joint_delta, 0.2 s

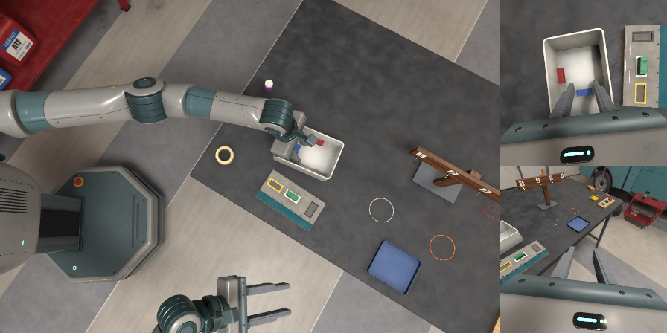R joints 101 41 -90 102 -131 71 69, 817 -229 188, 82 -2 -57, -2 -100 0, 46. L joints 83 9 -53 35 -124 82 -8, 913 164 23, 35 -12 -93, -45 -89 -5, 45. Torso joints 521. Camera 754 -57 978, 0 19 -98, 100 -5 -1

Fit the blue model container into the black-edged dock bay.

L476529507570500491526500
